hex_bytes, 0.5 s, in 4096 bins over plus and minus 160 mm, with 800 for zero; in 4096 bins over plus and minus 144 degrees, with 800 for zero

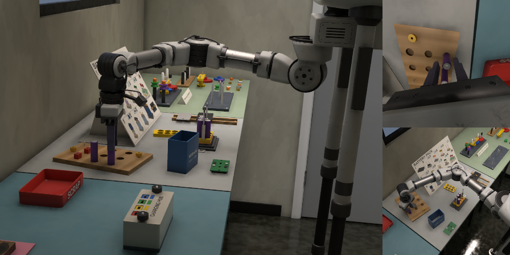R -203 473 1445, 0 100 -1, -2 -1 -100, 34. Base. Camera 548, 1 28 96, 100 -4 0

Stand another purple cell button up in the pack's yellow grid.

7FB8037FC800800800E70800800800
